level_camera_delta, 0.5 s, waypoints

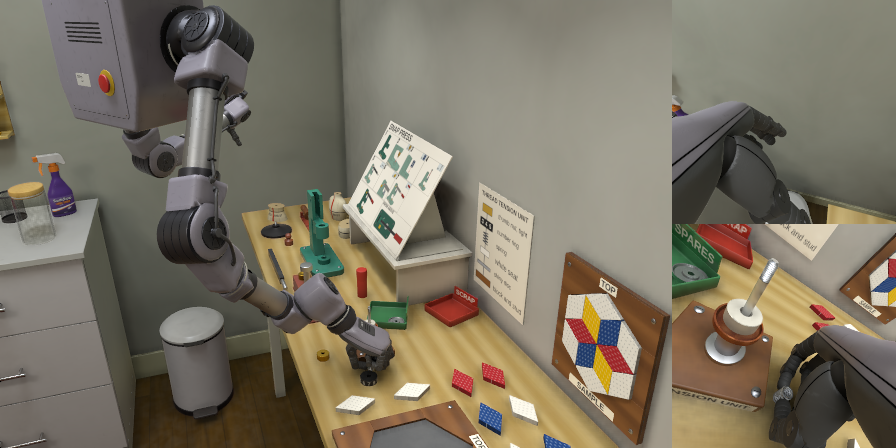R 45 778 1005, 0 100 0, 100 0 -2, 3, tips 15 30 108, 21 54 110, 5 44 68, -12 41 60, -27 39 54. L -385 479 1853, 20 92 33, 78 5 -62, 96, tips 15 12 123, 26 -105 124, 5 -106 125, -16 -106 122, -40 -102 103. Camera 779, -2 40 92, 100 4 0

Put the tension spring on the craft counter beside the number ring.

R501500501500500500501t500499500i500501500m500500500r500500500l500500500 L500500500
